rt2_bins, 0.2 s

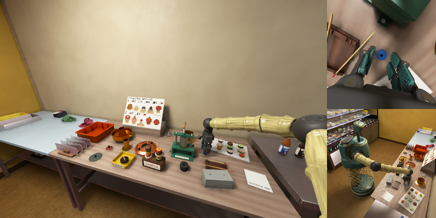R 850 -412 852, 0 -1 -100, 99 -11 0, 42. Base. Camera 143 -9 1451, 94 -8 -32, -8 -100 0

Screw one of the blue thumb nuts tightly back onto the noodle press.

0 128 128 118 128 128 133 158 128 128 128
